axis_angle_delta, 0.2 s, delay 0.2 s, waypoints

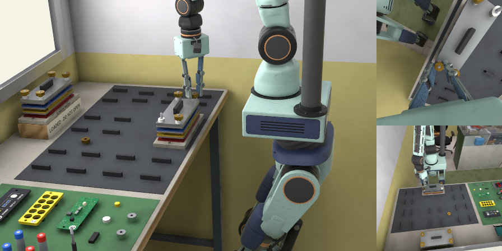R 309 -92 108, 0 -1 -100, 72 69 -1, 25. Base. Camera -194 1584 776, 27 -87 -41, -96 -28 -5

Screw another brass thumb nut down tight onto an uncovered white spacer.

position: 0.1 0.0 0.0; rotation: 0.01 -0.01 -1.00 51.3; gripper: 1.7
base: 0.0 0.0 0.0
